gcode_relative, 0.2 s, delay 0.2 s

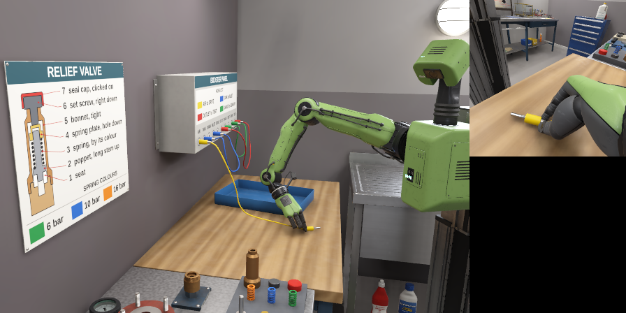R 332 -322 15, -45 3 -89, 4 100 2, 0, tips 16 35 125, 18 53 126, 6 43 71, -10 40 63. Base. Camera 856 1025 599, -19 -96 -22, -98 19 1

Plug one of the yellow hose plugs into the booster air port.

M100 (index) 0.1 -1.0 -1.1
M100 (middle) 0.0 0.0 -1.8
M100 (ring) 0.0 0.0 -1.8
